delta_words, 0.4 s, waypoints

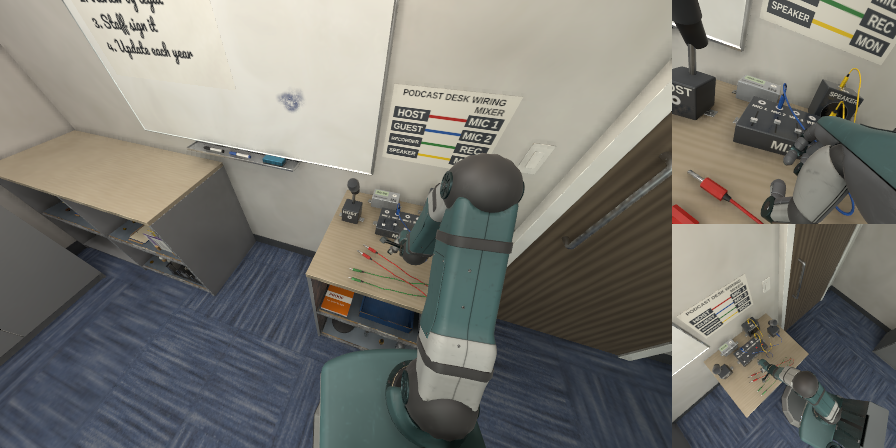R 227 717 537, -28 92 27, 58 -6 82, 13, tips 18 27 106, 17 67 108, 6 43 74. Base. Camera 790, 0 74 68, 100 0 0

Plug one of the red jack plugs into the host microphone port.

R left 23 down 1 tipaway 4 cw 6 tipleft 8 open 1t500500500i499500500m500500500 B500500500
